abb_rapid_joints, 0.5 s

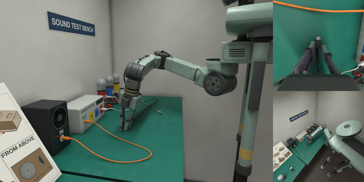R joints 25 105 -87 125 90 -87 12, 586 244 822, 24 0 -97, 97 -1 24, 18. Torso joints 579. Base. Camera 169 897 1145, 47 -86 -22, -88 -48 -1
MoveAbsJ [25.0,104.5,-87.0,125.4,90.0,-86.7,11.9], vmax, fine, tool0;
g_MoveTo 17.5;
Set_torso [578.6];
Set_base [0.0,0.0,0.0];

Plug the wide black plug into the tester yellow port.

MoveAbsJ [25.3,100.7,-86.3,116.2,100.4,-88.2,1.3], vmax, fine, tool0;
Set_base [0.1,0.0,0.0];
